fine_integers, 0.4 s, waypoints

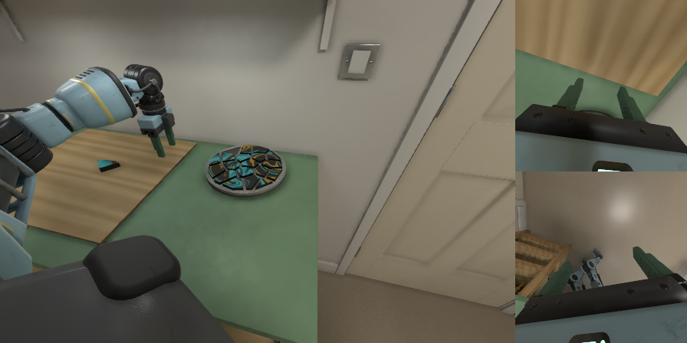R 307 -459 142, 0 1 -100, -50 -87 0, 110. L 443 647 83, 1 0 -100, 84 55 0, 63. Base. Head 40 38. Camera 205 56 422, 60 51 -61, 64 -77 0
30652,-45891,14206,-30321,8052,70,11000,44319,64697,8321,14865,27596,13,6278,0,0,0,6996,6621

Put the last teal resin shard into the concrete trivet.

30656,-45890,14201,-30331,8054,75,11000,33696,75484,8236,15297,27476,70,6278,7,24,2,6994,6622
